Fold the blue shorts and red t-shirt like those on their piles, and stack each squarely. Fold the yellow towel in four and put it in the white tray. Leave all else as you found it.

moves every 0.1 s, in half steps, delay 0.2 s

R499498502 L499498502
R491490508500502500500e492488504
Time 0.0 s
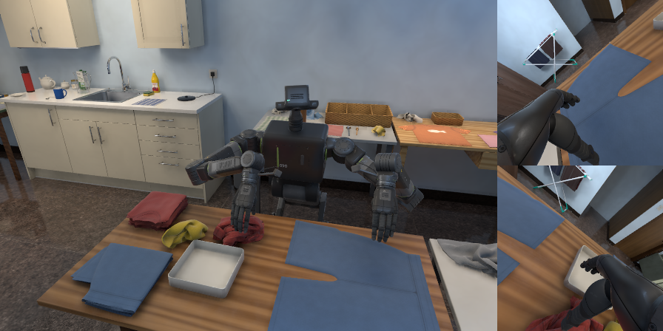C525 R498673507500600500469500405096t515488623i521606624m504606625r487607622l472604602e444653573 L605664482500600500531500595096t515512623i521394624m504394625r487393622l472396602e657670540

R480478517500504500500e481470513
R464460528498508499500e472460523
R452446537500510500500e464446533
R444436543500512500500e456428545 L499496504
R442432544500512500500e459426550
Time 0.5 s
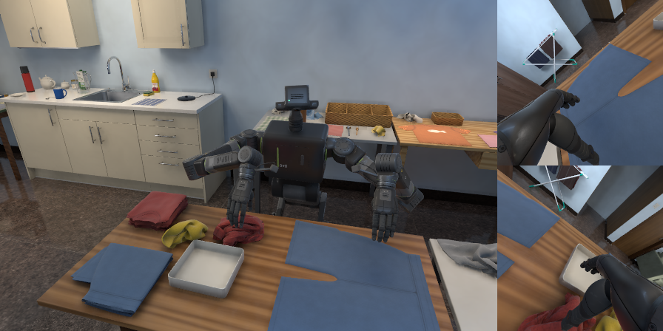C525 R492667512500600500464500407096t515488623i521606624m504606625r487607622l472604602e439646577 L605664482500600500531500595096t515512623i521394624m504394625r487393622l472396602e657670540

R441434546500514500500e465434552
R439434546500514500500e468442555
R437440545500512500500e469452559
R434446544501512498500e472460560
R430454543501514498500e475472559
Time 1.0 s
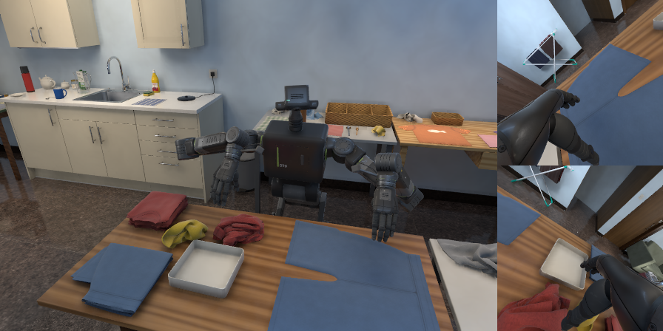C525 R477651523500600499454499411096t515488623i521606624m504606625r487607622l472604602e429630591 L605664482500600500531500595096t515512623i521394624m504394625r487393622l472396602e657669540

R426462542500516500500e475484559
R422468542500516500500
R417476543502516501500
R415482542502516501500
R413486542499516502500
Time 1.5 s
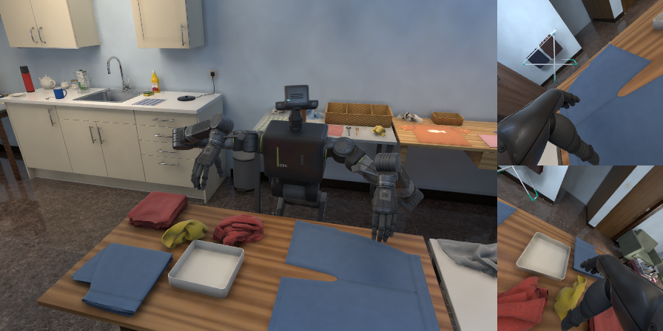C525 R458642533501600500443500418096t515488623i521606624m504606625r487607622l472604602e423626606 L605664482500600500531500595096t515512623i521394624m504394625r487393622l472396602e657670540

R413486542499516502500
R413488542500516500500
R413488542500516500500
R414488540500516500500
R414488540500516500500
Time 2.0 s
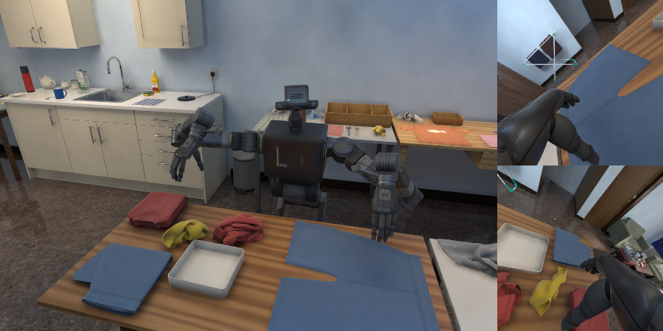C525 R437639543500600500432500427096t515488623i521606624m504606625r487607622l472604602e419630621 L605664482500600500531500595096t515512623i521394624m504394625r487393622l472396602e657669540

R411488541500516500500
R411488541499516502500
R413486542499516502500
R413486542500516500500
R416488540500516500500
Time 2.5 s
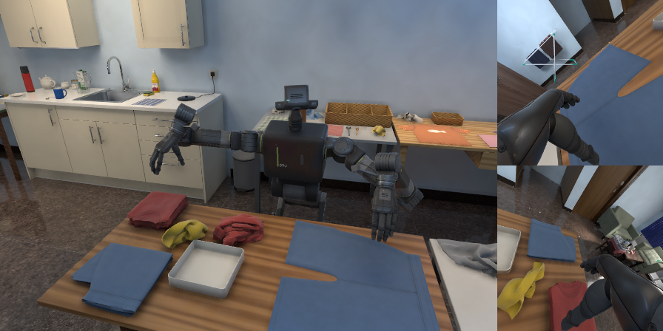C525 R414636553500600499423500437096t515488623i521606624m504606625r487607622l472604602e418632633 L605664482500600500531500595096t515512623i521394624m504394625r487393622l472396602e657670540

R414488540502516501500
R413488542501516503500
R425488537499514502500
R442490530499512502500
R465492518
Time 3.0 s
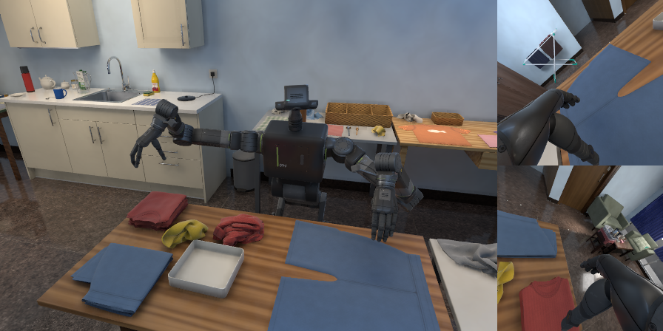C525 R393634563501600500415501447096t515488623i521606624m504606625r487607622l472604602e418633638 L605664482500600500531500595096t515512623i521394624m504394625r487393622l472396602e657670540

hold
hold
hold
R501498503
R501498503
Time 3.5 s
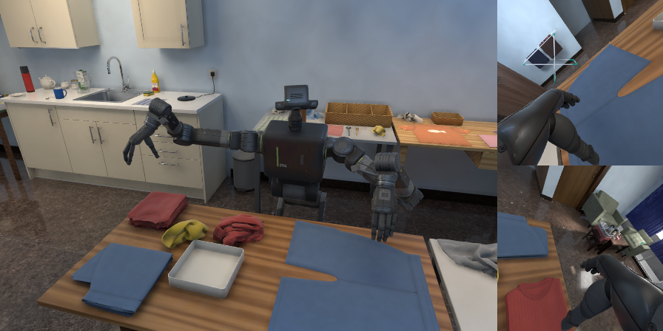C525 R388633565500600500413500450096t515488623i521606624m504606625r487607622l472604602e418633639 L605664482500600500531500595096t515512623i521394624m504394625r487393622l472396602e657670540

R505502506500496500500
R513506511498490499500
R521514519497480501500
R531522529496470501500
R533526534495466503500
R535526534496464501500
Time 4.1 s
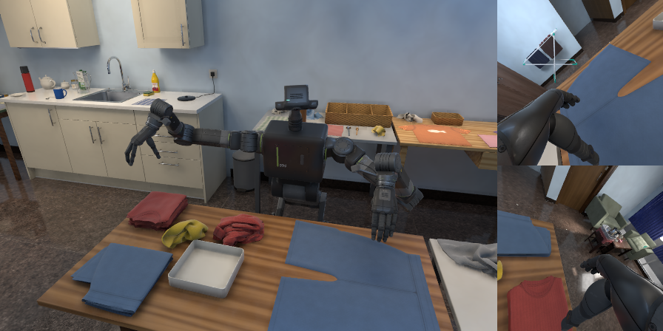C525 R391636567499600499419499442096t515488623i521606624m504606625r487607622l472604602e419636646 L605664482500600500531500595096t515512623i521394624m504394625r487393622l472396602e657669540

R535526534496464501500
R536526532496464501500
R536528532496464501500e520524563
R536528532496464501500
R533528534496464501500
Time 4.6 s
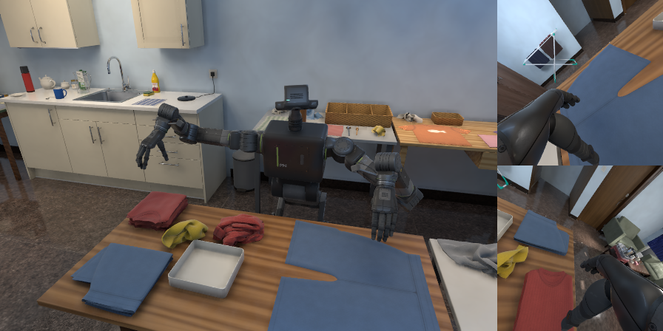C525 R400643575499600495440495420096t515488623i521606624m504606625r487607622l472604602e423641663 L605664482500600500531500595096t515512623i521394624m504394625r487393622l472396602e657670540

R533526534496464501500
R530524531497468501500e520528538
R521516519497478501500e509530518
R510506507
hold
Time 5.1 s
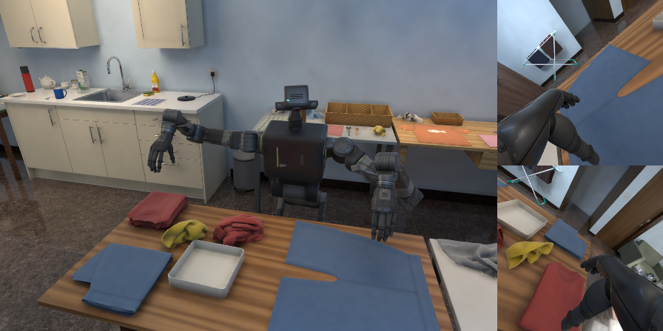C525 R408650583499600492466492406096t515488623i521606624m504606625r487607622l472604602e429647673 L605664482500600500531500595096t515512623i521394624m504394625r487393622l472396602e657670540

hold
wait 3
R502498501
R502496501
hold
hold
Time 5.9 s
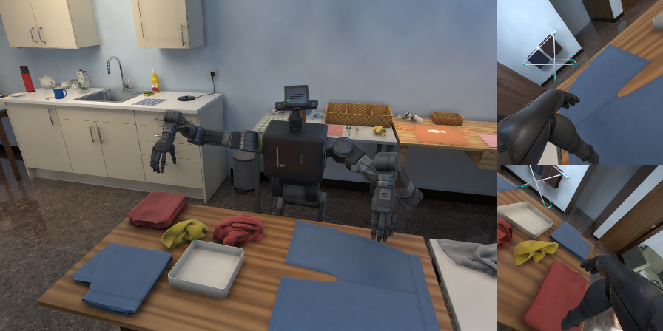C525 R408651583500600491468492405096t515488623i521606624m504606625r487607622l472604602e429648673 L605664482500600500531500595096t515512623i521394624m504394625r487393622l472396602e657670540

hold
R503498499
R505498497497500497500
R511496493494502492500
R516496488492504485500
R523494482488506477500
R528490477484508470500
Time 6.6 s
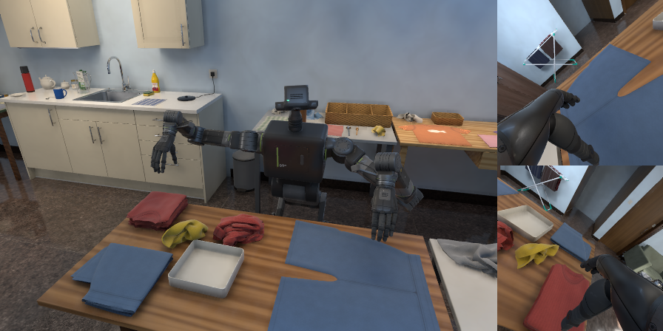C525 R410650582505599488467490406096t515488623i521606624m504606625r487607622l472604602e429648673 L605664482500600500531500595096t515512623i521394624m504394625r487393622l472396602e657670540

R533486475480510464500
R536480472478512457500e510496509
R539474468475514448500e508494513
R542464467473516439500e507494511
R539456468472518430500e507500511
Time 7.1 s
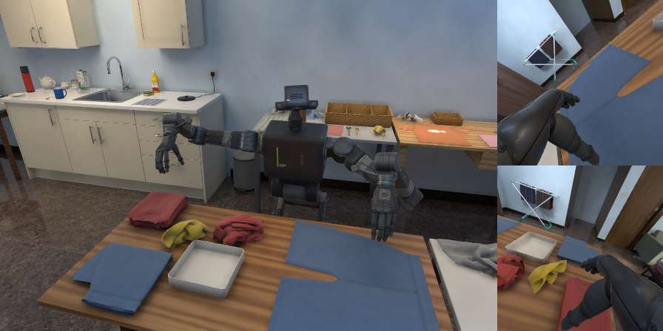C525 R419646574534589470455488412096t515488623i521606624m504606625r487607622l472604602e430647675 L605664482500600500531500595096t515512623i521394624m504394625r487393622l472396602e657669540

R535444469472520422500e508500513
R526436472473524414500e509494511
R514428475474526404500e510496516
R498422479474526395500e510492514
R484420484476524390500e510494516
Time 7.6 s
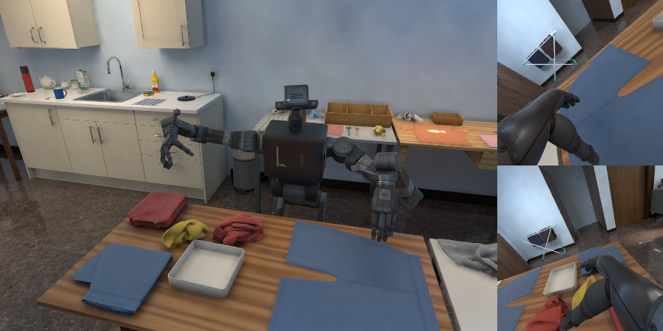C525 R428631566572540443436507423096t515488623i521606624m504606625r487607622l472604602e432647678 L605664482500600500531500595096t515512623i521394624m504394625r487393622l472396602e657670540

R471432493479520388500e512492516
R466438500482516391500e513490519
R467458504488510400500e513492519
R474470509489504410500e514488517
R480484510492500418500e515486519
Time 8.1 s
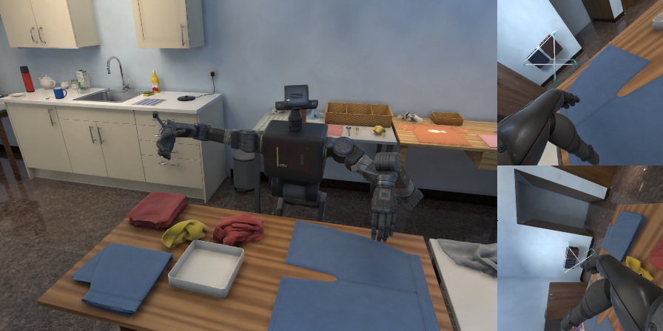C525 R421611563561461431452551428096t515488623i521606624m504606625r487607622l472604602e435644682 L605664482500600500531500595096t515512623i521394624m504394625r487393622l472396602e657670540

R482494511494496425500e514486517
R482496511494496427500e514486517
R480502510494498427500e514482515
R471502512493500424500e514484515
R465496512491504424500e512492514
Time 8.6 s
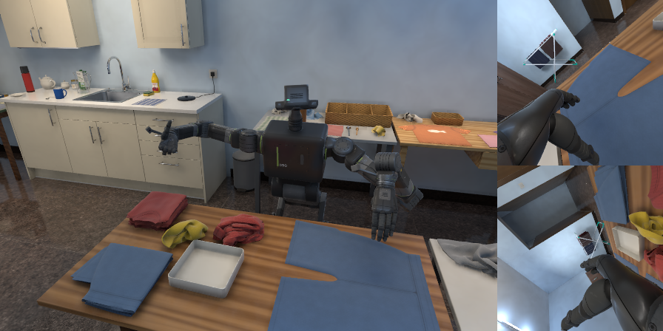C525 R414608566522427435494565424096t515488623i521606624m504606625r487607622l472604602e438641686 L605664482500600500531500595096t515512623i521394624m504394625r487393622l472396602e657670540

R458490514489508421500e511498512
R457484516490510419500e511504512
R461482517488510419500e510512509
R469484518489510417500
R479500514496506415500
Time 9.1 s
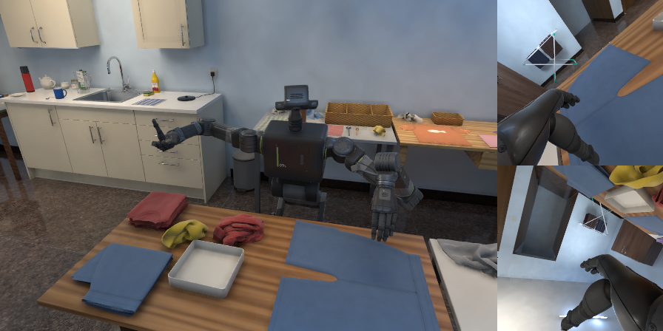C525 R402606570466425443530549418096t515488623i521606624m504606625r487607622l472604602e441640689 L605664482500600500531500595096t515512623i521394624m504394625r487393622l472396602e657670540

R486520512501502412500e505520504
R488548511508500408500e506516506
R486574512512500403500
R484596516518504397500
R488608524521508395500
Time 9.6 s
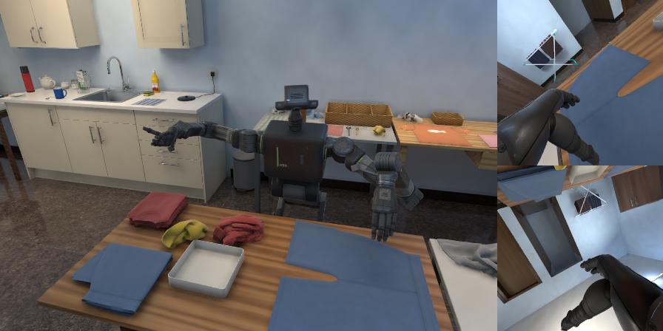C525 R396616574422473444553517417096t515488623i521606624m504606625r487607622l472604602e443645691 L605664482500600500531500595096t515512623i521394624m504394625r487393622l472396602e657669540

R499610531523510394500
R509602537522512398500
R521590540523512402500
R532576539520514410500e510470507
R538558537520514418500e510466507
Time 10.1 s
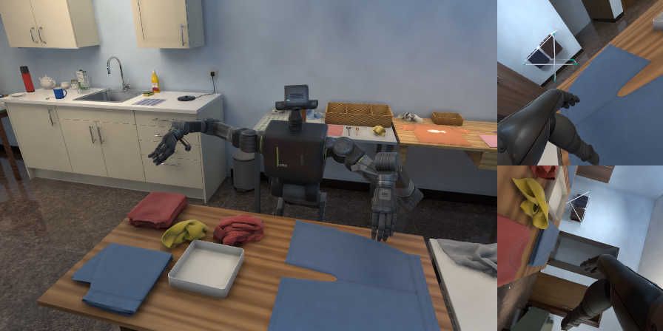C525 R396645582430554454546485413096t515488623i521606624m504606625r487607622l472604602e445640694 L605664482500600500531500595096t515512623i521394624m504394625r487393622l472396602e657670540

R545546535519512426500e509470505
R546532533517510432500e507476504
R543522530516510442500
R538512525514510450500
R535508522511508457500
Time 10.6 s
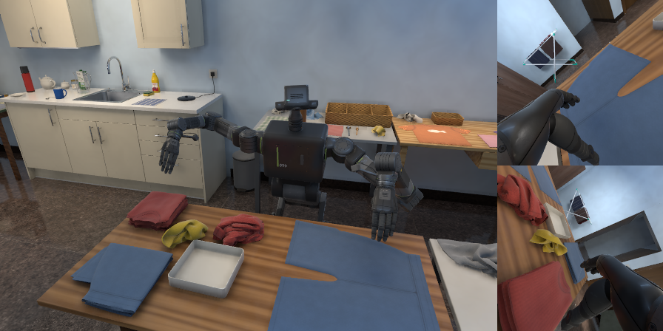C525 R409658591474592470524476406096t515488623i521606624m504606625r487607622l472604602e448633695 L605664482500600500531500595096t515512623i521394624m504394625r487393622l472396602e657670540

R530502518510506463500
R523500514509504471500
R518498510506502481500e503486499
R511498506504502489500
R506498502
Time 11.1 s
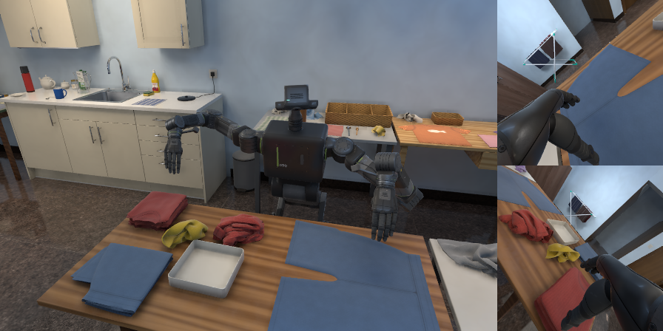C525 R417659596500598478513479403096t515488623i521606624m504606625r487607622l472604602e448630695 L605664482500600500531500595096t515512623i521394624m504394625r487393622l472396602e657670540

R503498499501500498500
hold
hold
R500500500
hold
R502498494t500502500i500499500r500499500l500499500 L496498499t500498500i500501500r500501500l500501500
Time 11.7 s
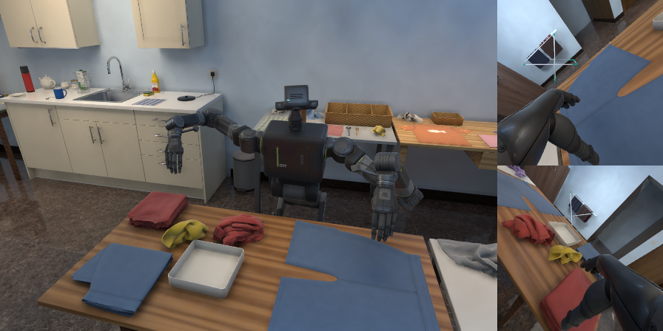C525 R418659596503598479512479403096t515488623i521606624m504606625r487607622l472604602e449629695 L605664482500600500531500595096t515512623i521394624m504394625r487393622l472396602e657670540

R505492478502504501500t500506502i500497501m500498500 L487494496500502500500t500494502i500503501m500502500e496492492
R507486458506508500500t500502501m500497500r500497500l500498501 L475488492500504500500t500498501m500503500r500503500l500502501e492482485
R510480434508512501500t500501501m500496500r500497500 L461482490500506500500t500499501m500504500r500503500e484474476
R514476416511514499500t500502500i500496500m500497500r500497500 L450478486500506500500t500498500i500504500m500503500r500503500e478470470
R516476409511514499500t500504501i500497501m500499500r500497500l500497502 L445476487500506500500t500496501i500503501m500501500r500504500l500503502e476468469
R516474409511514499500t500501500i500499500m500499500r500498500l500499501 L445474487500508500500t500499500i500501500m500501500r500502500l500501501e472468468
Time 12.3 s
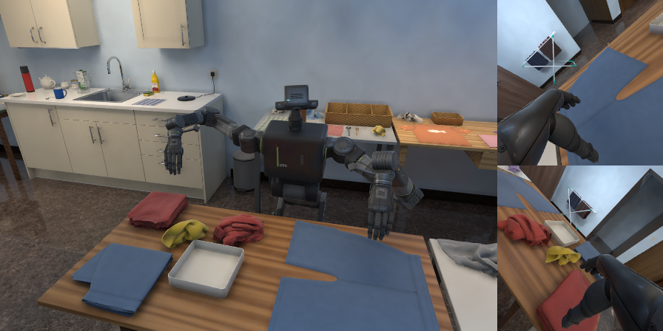C525 R419657587501599483506483402096t515491624i521603625m504603625r488603622l472602603e441624687 L599661481500600500534500594096t515509624i521397625m504397625r488397622l472398603e654665535

R516474411510514501500t500503500i500498500r500496500 L447474487500508500500t500497500i500502500r500504500e466474468
R516474415510514501500t500511502i500493501m500497500r500495500l500496502 L452476487499508502500t500489502i500507501m500503500r500505500l500504502e465478470
R514480431506512500500t500502500i500503499m500497500r500497500l500498501 L459480489t500498500i500497499m500503500r500503500l500502501e471484478
R511482445504510501500t500502499i500505498m500495500r500496500l500496502 L468484494500504500500t500498499i500495498m500505500r500503500l500504502e476486482
R510484455504510501500m500495500r500498500 L474484496498504499500m500505500r500502500e481484486
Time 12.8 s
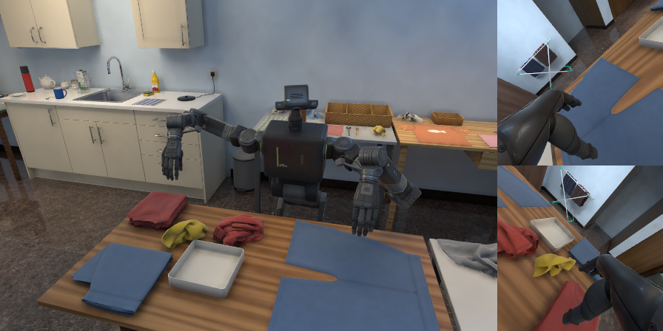C525 R423651565500600494494494400082t515499625i521593628m504600625r488598622l472599605e426627665 L586656478500600500540500592082t515501625i521407628m504400625r488403622l472401605e646659528

R511486451506510500500t500502499i500499498m500495500r500496500l501497501e458638348 L472486495498504499500t500498499i500501498m500505500r500505500l501503501e481486486
R516484436507512498500t500503500i500497498m500495500r500497500l501497501e478612325 L463482490499506502500t500497500i500503498m500505500l501503501e472486483
R525480420508514501500t500505500m500495500r500495500l500497501 L457482491499506502500t500495500m500505500r500505500l500503501
R534482414506516502500t500508501i500504500m500498500r500498500l500498501 L456482492500506500500t500492501i500496500m500502500r500502500l500502501
R539482418503516503500t500518500i500498501m500495500r500497500l500497502 L460482494500506500500t500482500i500502501m500505500r500503500l500503502
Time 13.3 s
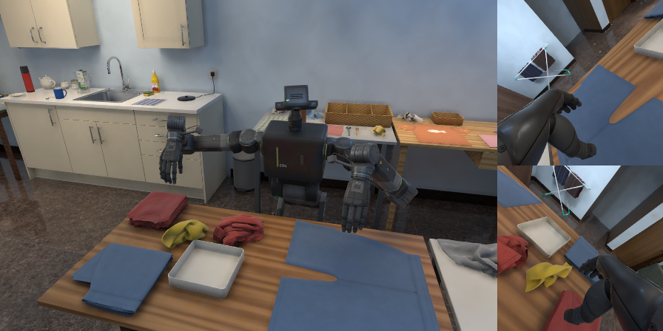C525 R425648551502600498484498401077t515501624i521592626m504593625r488593622l473595607e418652630 L577652476500600500543500590077t515499624i521408626m504407625r488408622l473405607e639655524

R542484419501516504500t500502500i500496500r500497500l500496502e514482408 L459482496500506500500t500498500i500504500r500503500l500504502
R542490419499518502500t500500499i500492499m500495500r500495500e518478418 L459484496499506502500t500500499i500508499m500505500r500505500
R542492421497518501500t500497500i500497499m500499500r500497500l500497501e523482421 L459486496499506502500t500503500i500503499m500501500r500502500l500503501
R544494420498518499500t500513499i500501500m500497500e527484421 L460486494t500487499i500499500m500503500r500501500
R544494420499516502500t500501500i500499500m500499500r500499500l501500500e534482419 L460486494498504499500t500499500i500501500m500501500r500501500l501500500
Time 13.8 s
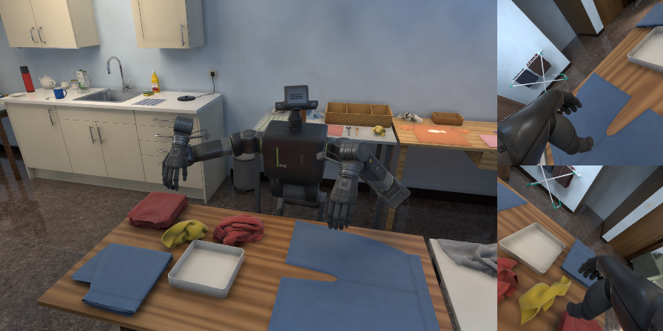C525 R434645530500600501469501405063t515509624i521588626m504587625r488587622l472590609e422649605 L566648474500600500548500588063t515491624i521412626m504413625r488413621l472410609e630652519

R544494420499516502500t500502500i500496500m500495500r500495500l500497500e538482420 L462486494498506499500t500499500i500504500m500505500r500505500l500503500
R544494420499518502500i500493500m500495500 L461486496500506500500t500503500i500507500m500505500
R544494422498518499500t500502500i500496500m500495500r500495500l500497500 L461488496500506500500t500498500i500504500m500505500r500505500l500503500
R544494422498518499500i500496500m500495500r500495500l500497500 L461486496500506500500i500504500m500505500r500505500l500503500
R539494429497516501500t500503500i500495500m500496500r500495500l500496500 L466486495t500497500i500505500m500504500r500505500l500504500
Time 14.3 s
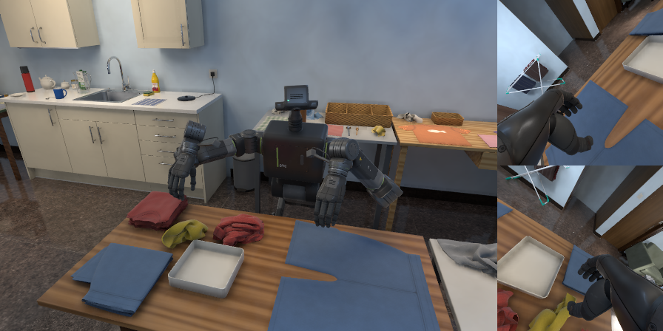C525 R444644509500600501455501411054t515514624i521584626m504582625r488583622l473585610e432644585 L556645472501600500552500586054t515487624i521416626m504418625r488418622l473415610e621648517

R533496441499514502500 L471488497499504502500
R523496461i500499500m500499500l500497500 L482492498i500501500m500501500l500503500
R512496481498504499500t500508499i500496499m500497499 L491496501t500491499i500504499m500503499
Rt500501500i500499500m500499500 L497496503t499500500i500501500m500501500
Rt500499500i501498500 Lt500501500i500502500
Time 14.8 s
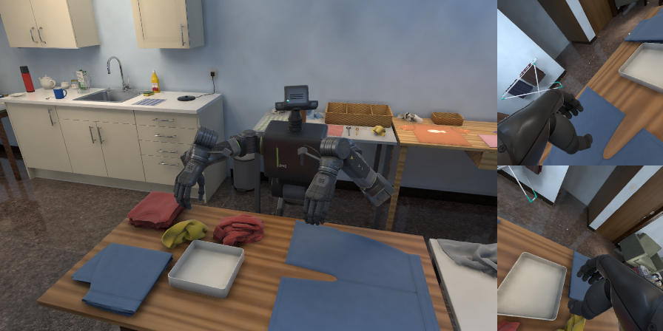C525 R452644494500600501446501416047t515517624i520579626m504577625r488577622l473581610e441641574 L549643470500600500555500584047t515483624i521421626m504423625r488423622l473419610e615646516

hold
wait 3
L503496503
hold
hold
hold
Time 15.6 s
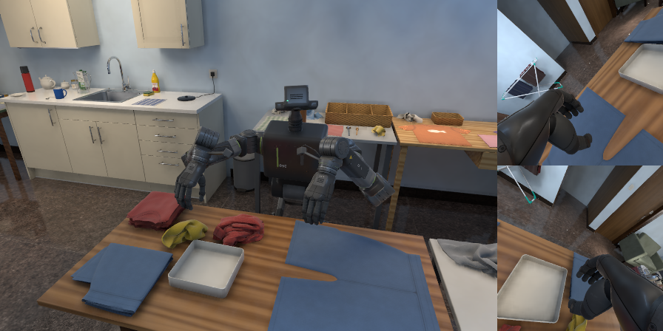C525 R452644494500600500445500416045t515517624i521577625m504576625r488577622l473580610e441641574 L548643471500600500555500584044t515483624i520423625m504424625r488423622l473420610e615646516

B500502502
B502511509
B504525519
R511496497501500503500 B506539530
B508550540
B509558546
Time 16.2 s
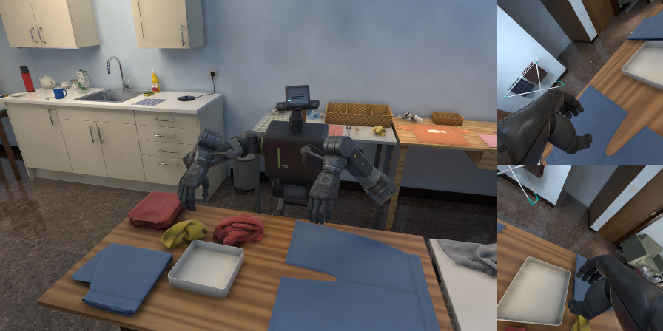C525 R462644487501600500448500414045t515517624i521577625m504576625r488577622l473580610e453641564 L559643468501600500552500586044t515483624i520423625m504424625r488423622l473420610e630646515

B508561547
B508559546
B507554543
B506543535
R492500504 B505531525
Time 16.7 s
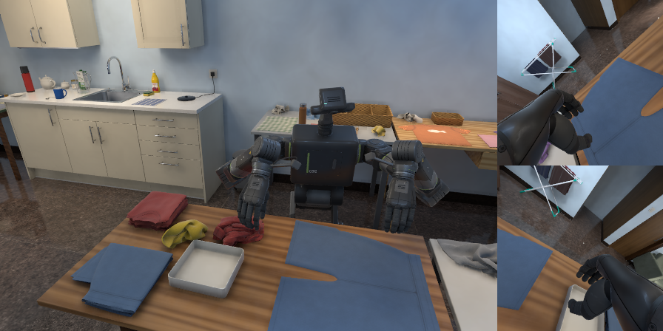C525 R517643461500600500463500407045t515517624i521577625m504576625r488577622l473580610e492641535 L615643458500600500537500593044t515483624i520423625m504424625r488423622l473420610e675646516

B503516513
hold
hold
hold
hold
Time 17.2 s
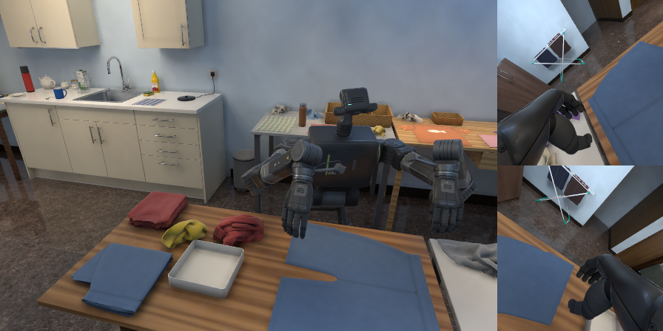C525 R536644454500600500469500405045t515517624i521577625m504576625r488577622l473580610e504641528 L635643457500600500531500595044t515483624i520423625m504424625r488423622l473420610e687646517

hold
hold
hold
hold
hold
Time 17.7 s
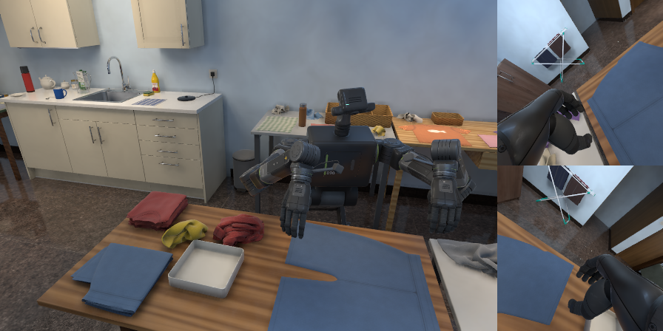C525 R537644454500600500469500405045t515517624i521577625m504576625r488577622l473580610e505641528 L635643457500600500531500595044t515483624i520423625m504424625r488423622l473420610e688646518

R501496503 L501496503
Re504504495 L501496503e497504495
R501494503e503508490 L501494503e495508490
Re504514487 Le494512486
Re505514485 L499494502e493512483
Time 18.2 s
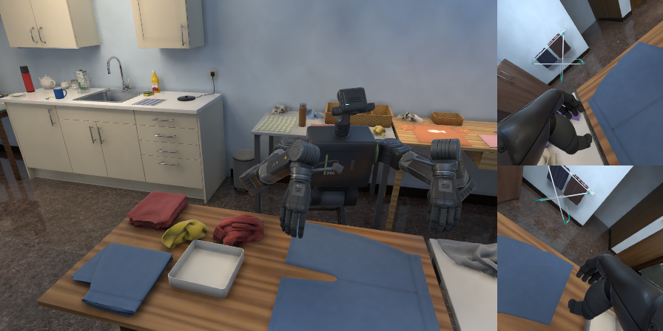C525 R536644454500600500469500405045t515517624i521577625m504576625r488577622l473580610e505642527 L635643457500600500531500595044t515483624i520423625m504424625r488423622l473420610e688647517

Re505516483 Le491514481
R501494504e506518481 Le490516478
Re507520479 Le488518477
R501494504e509520478 Le488518477
Re509520478 Le488516477
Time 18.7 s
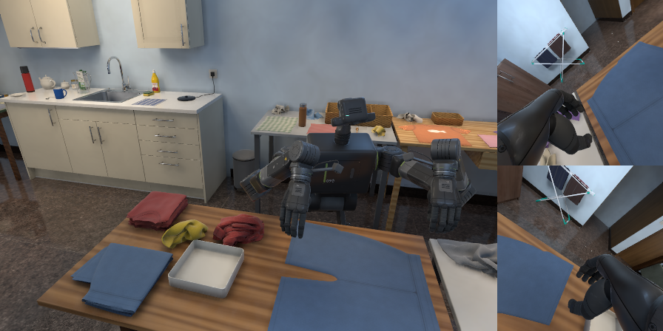C525 R536643454500600500469500405045t515517624i521577625m504576625r488577622l473580610e506646523 L635643457500600500531500595044t515483624i520423625m504424625r488423622l473420610e686651512

Re509518478 Le488516477
Re501512484 Le486518477
Re497504489 Le486518477
R499498502e494500492 Le490514480
Re496502492 Le495510484
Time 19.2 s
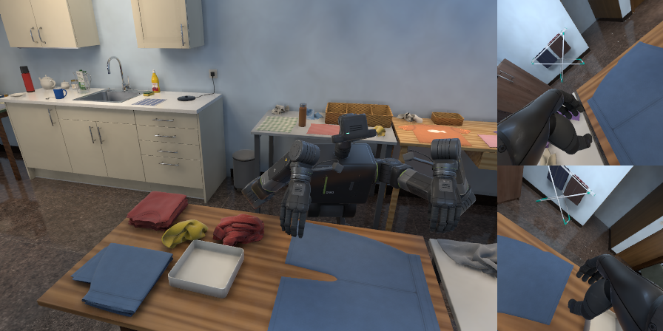C525 R537643454500600500469500405045t515517624i521577625m504576625r488577622l473580610e506649519 L635643457500600500531500595044t515483624i520423625m504424625r488423622l473420610e683655507

Re498504493 L501498504e498506487
R501498503e502504494 L499500502e501504490
R501498503e501504496
R499500502e501504496 L501500503e501504496
R501498503
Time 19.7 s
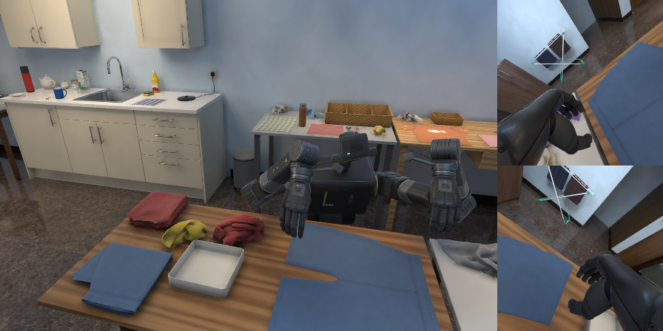C525 R536644454500600500469500405045t515517624i521577625m504576625r488577622l473580610e506650517 L635643457500600500531500595044t515483624i520423625m504424625r488423622l473420610e683657503

L501502503
hold
hold
hold
hold
